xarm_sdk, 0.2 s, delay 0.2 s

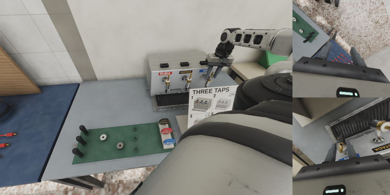R 256 -685 952, 0 -1 -100, 72 70 -1, 31. L 320 330 1159, 1 0 -100, 0 100 0, 61. Base. Head -42 47. Camera 100 -53 1345, 51 -45 -73, -66 -75 0
right.set_servo_cartesian([256.1, -684.7, 951.7, -179.6, 0.0, 134.3])
right.set_gripper_position(243)
left.set_servo_cartesian([320.2, 329.5, 1158.8, -179.9, 0.3, 179.8])
left.set_gripper_position(471)
base.move(0.0, 0.0, 0.0)
head.move(-41.6, 47.1)

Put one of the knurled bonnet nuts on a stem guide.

right.set_servo_cartesian([256.7, -683.9, 951.9, -180.0, -0.1, 145.1])
right.set_gripper_position(0)
left.set_servo_cartesian([320.1, 329.5, 1158.8, -179.9, 0.3, 179.8])
head.move(-41.4, 47.1)
